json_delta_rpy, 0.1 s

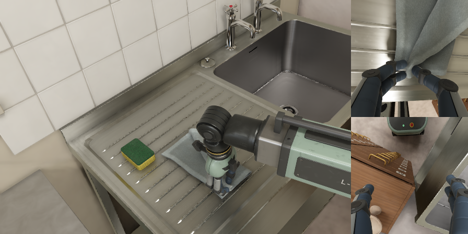R 555 6 1126, 0 0 -100, 0 100 0, 126, tips 0 -75 146, 12 74 147, -12 74 147. L 166 595 927, 12 -6 -99, 89 -44 14, 8, tips 0 12 145, 12 -12 146, -12 -13 146. Camera -342 482 1645, 68 30 -67, 31 -94 -11

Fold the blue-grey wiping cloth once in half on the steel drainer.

{"left": {"position": {"x": -2.1, "y": 0.8, "z": 2.7}, "grip": 0.22}}
